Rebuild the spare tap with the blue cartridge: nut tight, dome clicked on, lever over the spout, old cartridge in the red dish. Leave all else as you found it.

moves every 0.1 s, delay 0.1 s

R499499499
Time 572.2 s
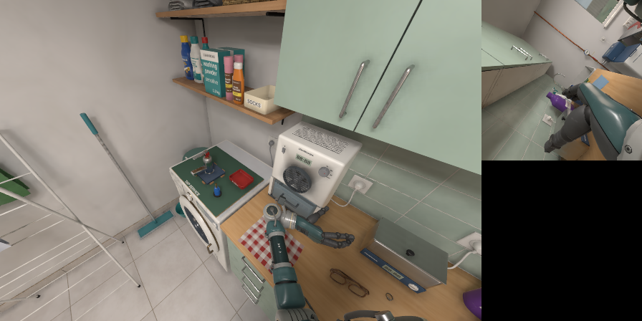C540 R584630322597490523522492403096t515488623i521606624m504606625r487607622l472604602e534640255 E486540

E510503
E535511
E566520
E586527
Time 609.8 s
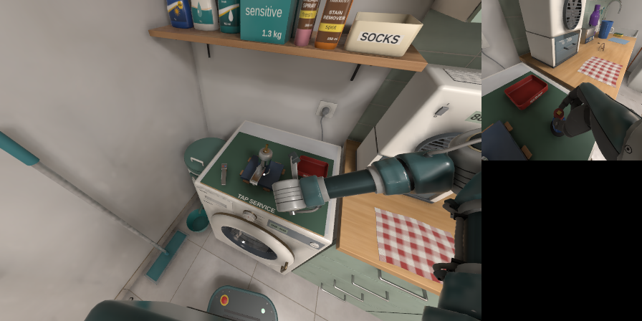C548 R558626329505583556600501491010t515530624i515564625m507545562r490543556l478542551e595545289 E512548

R499507499
hold
hold
R499499499
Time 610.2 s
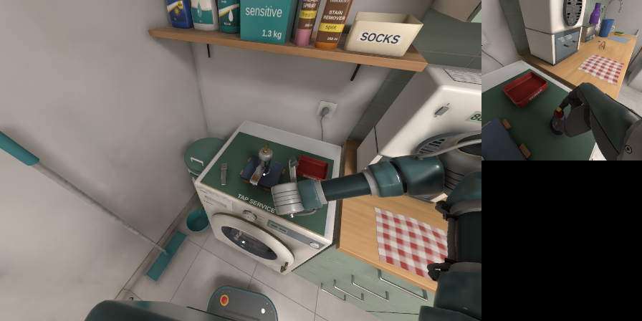C548 R558629329505583556600501491010t515530624i515564625m507545562r490543556l478542551e595547289 E512548

hold
Rt501508498i501492498
Rt500503499i500497499
Rt500499500i500501500
Rt500499500i500501500
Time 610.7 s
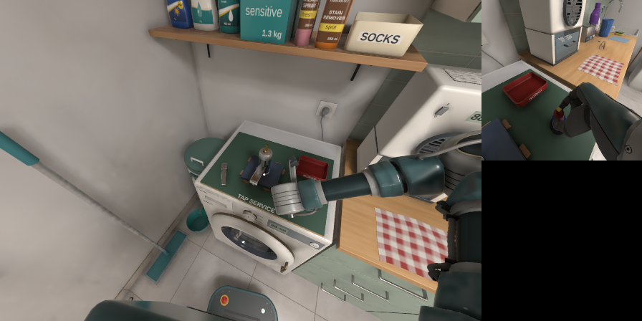C548 R558629329504583556600501491011t515530624i515565625m507545562r490543556l478542551e595547289 E512548

Rt500498500i500502500
Rt500498500i500502500
Rt500493500i500505500m500499502r500499501l500499501
Rt500491500i500508500m500499506r500499502l500500503
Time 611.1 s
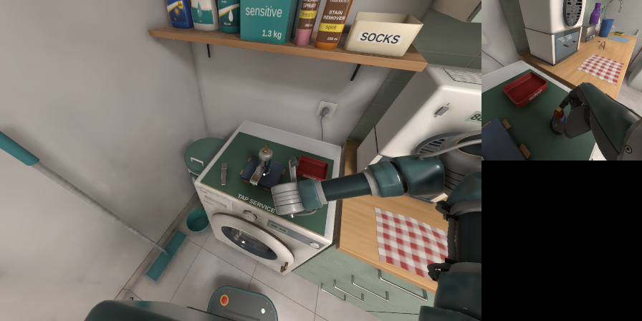C548 R558629329505583556600501491014t514527624i515568625m507545562r490543556l478542551e595547289 E512548

Ri500506500r500498506l500499504
Rm500500506r500499504l501497504
Rm500500506r500499506l501498504
Rm500499505r500499505l501499504
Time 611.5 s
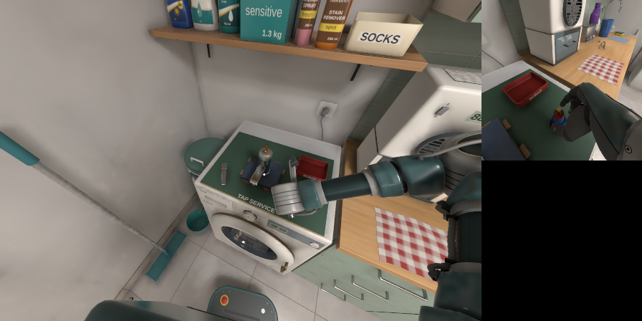C548 R558629329505583556600501491025t514519624i515575625m507544570r490541561l478539556e595547289 E512548

hold
Rr500500502
Rl500500501
hold
R499498499
R499492499e502493498
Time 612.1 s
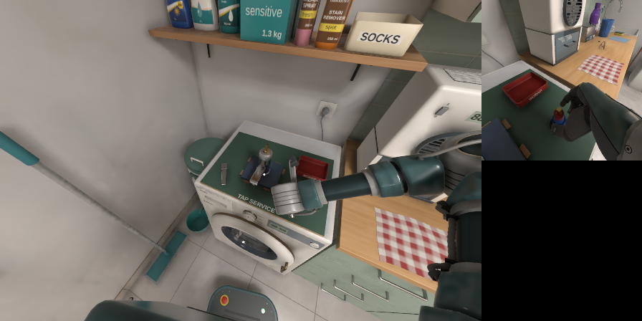C548 R558629329505583556600501491025t514519624i515575625m507543574r490540566l479539560e595547289 E512548

R499485498e502487497
R499479497
R498476497
R498474496
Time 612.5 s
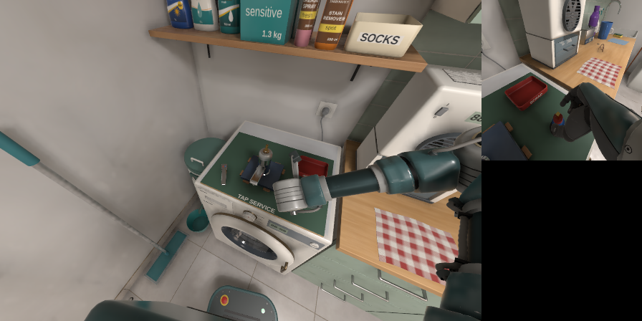C548 R558622328504583556600501491025t514519624i515575625m507543574r490540566l478539560e596543288 E512548

R498474496
R499479497
R499485497
R499492498
